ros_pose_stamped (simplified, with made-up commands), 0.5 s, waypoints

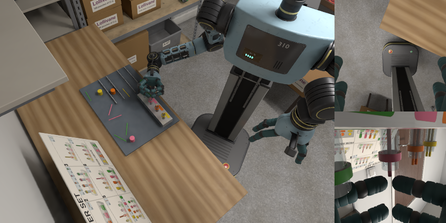R 310 -369 103, 91 42 0, -42 91 1, 4, tips 19 -10 109, 19 10 109, -19 10 109, -19 -10 109. L 434 127 370, 0 0 -100, 0 -100 0, 112, tips 19 66 131, 19 -66 131, -19 -66 131, -19 66 131. Base. Camera 830 -38 965, -48 -22 -85, -48 88 4
right_pose: {position: {x: 0.3101, y: -0.3690, z: 0.1032}, orientation: {x: -0.148, y: 0.693, z: 0.156, w: 0.689}}
right_gripper: {position: 0.0038}
right_thumb: {thumb_x: 0.0186, thumb_y: -0.0102, thumb_z: 0.1089}
right_index: {index_x: 0.0186, index_y: 0.0098, index_z: 0.1094}
right_middle: {middle_x: -0.0186, middle_y: 0.0096, middle_z: 0.1088}
right_ring: {ring_x: -0.0186, ring_y: -0.0096, ring_z: 0.1088}
left_pose: {position: {x: 0.4338, y: 0.1266, z: 0.3704}, orientation: {x: -1.000, y: 0.000, z: 0.001, w: 0.000}}
left_gripper: {position: 0.1117}
left_thumb: {thumb_x: 0.0186, thumb_y: 0.0661, thumb_z: 0.1310}
left_index: {index_x: 0.0186, index_y: -0.0661, index_z: 0.1310}
left_middle: {middle_x: -0.0186, middle_y: -0.0661, middle_z: 0.1310}
left_ring: {ring_x: -0.0186, ring_y: 0.0662, ring_z: 0.1310}
base: {forward: 0.0000, left: 0.0000, turn_left: 0.000}

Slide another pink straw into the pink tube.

right_pose: {position: {x: 0.3106, y: -0.3683, z: 0.1077}, orientation: {x: -0.148, y: 0.693, z: 0.156, w: 0.689}}
right_gripper: {position: 0.0148}
right_thumb: {thumb_x: 0.0186, thumb_y: -0.0154, thumb_z: 0.1088}
right_index: {index_x: 0.0186, index_y: 0.0157, index_z: 0.1093}
right_middle: {middle_x: -0.0186, middle_y: 0.0152, middle_z: 0.1090}
right_ring: {ring_x: -0.0186, ring_y: -0.0152, ring_z: 0.1090}
